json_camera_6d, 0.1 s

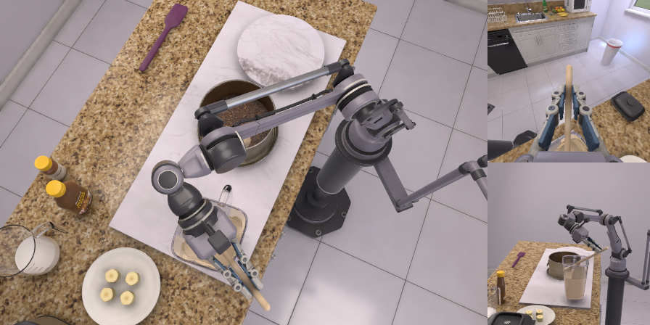R 9 212 653, 55 80 24, -78 60 -19, 11. Camera 1023, 0 -32 -95
{"arm": {"position": [0.009, 0.212, 0.653], "rotation": [0.298, 0.079, -0.951, -0.779, 0.597, -0.194], "gripper": 0.011}}

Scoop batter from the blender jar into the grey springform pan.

{"arm": {"position": [0.022, 0.231, 0.652], "rotation": [0.382, 0.203, -0.902, -0.779, 0.596, -0.196], "gripper": 0.000}}
